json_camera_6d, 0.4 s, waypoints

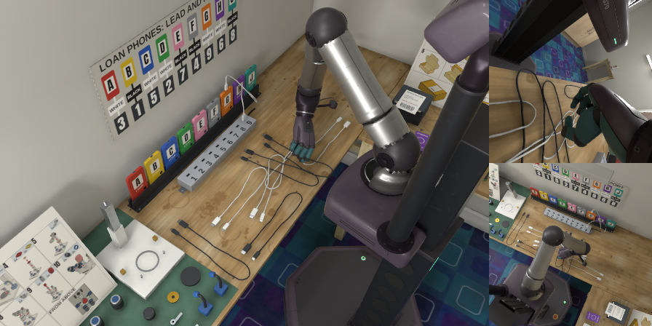R 173 -22 1461, -35 69 64, 22 72 -65, 8, tips 18 31 106, 18 64 108, 6 43 74, -10 40 66, -21 39 59. Base. Camera 1168, 0 -65 -76
{"arm": {"position": [0.173, -0.022, 1.461], "rotation": [0.908, 0.091, 0.409, 0.223, 0.722, -0.655], "gripper": 0.008, "thumb": [0.018, 0.031, 0.106], "index": [0.018, 0.064, 0.108], "middle": [0.006, 0.043, 0.074], "ring": [-0.010, 0.040, 0.066], "little": [-0.021, 0.039, 0.059]}, "base": [0.000, 0.000, 0.000]}

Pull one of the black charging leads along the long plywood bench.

{"arm": {"position": [0.223, 0.026, 1.448], "rotation": [0.729, -0.447, 0.519, 0.680, 0.554, -0.480], "gripper": 0.008, "thumb": [0.018, 0.031, 0.106], "index": [0.018, 0.064, 0.108], "middle": [0.006, 0.043, 0.074], "ring": [-0.010, 0.040, 0.066], "little": [-0.022, 0.039, 0.060]}, "base": [0.000, 0.000, 0.000]}
